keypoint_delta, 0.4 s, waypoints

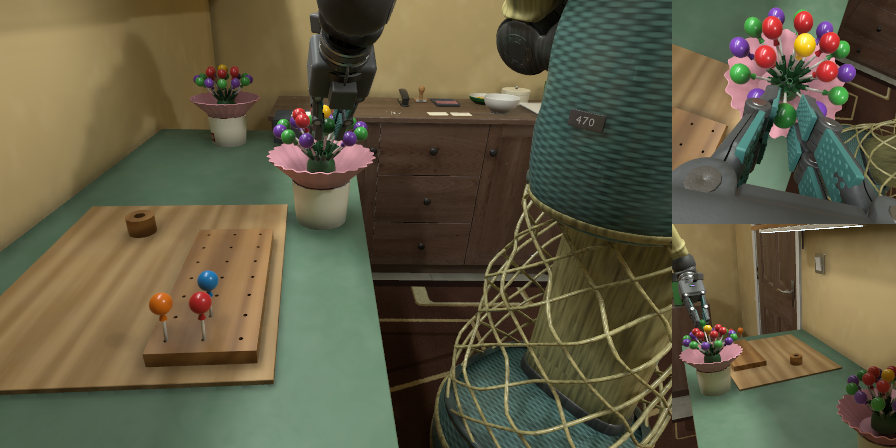R -8 163 654, -13 75 65, 99 4 16, 19. Camera 380, 1 46 89, 100 -2 0

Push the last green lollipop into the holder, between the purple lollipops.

R508507500502495504486496503
